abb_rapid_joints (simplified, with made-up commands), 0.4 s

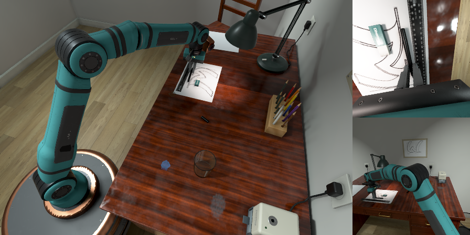R joints -13 30 79 4 73 -36, 901 202 19, -5 5 -100, -73 68 7, 10. Camera 399 -502 726, 29 52 -81, 87 -50 0
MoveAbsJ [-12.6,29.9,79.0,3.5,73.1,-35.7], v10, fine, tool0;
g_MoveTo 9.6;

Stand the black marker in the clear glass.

MoveAbsJ [-8.3,20.7,87.4,10.3,66.4,-43.0], v200, fine, tool0;
g_MoveTo 0.1;
